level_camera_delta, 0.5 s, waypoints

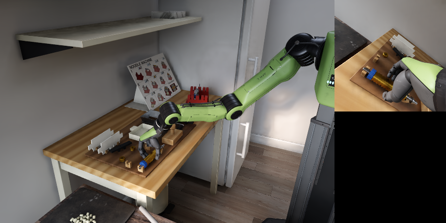R -69 613 911, 11 99 -6, -87 12 47, 42, tips 15 18 124, 24 75 125, 6 75 125, -10 40 66. Base. Camera 1467, 0 41 91, 100 0 0

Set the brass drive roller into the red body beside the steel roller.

R500500500500500500466t503537489i498478495m499478494r500500497 B500500500
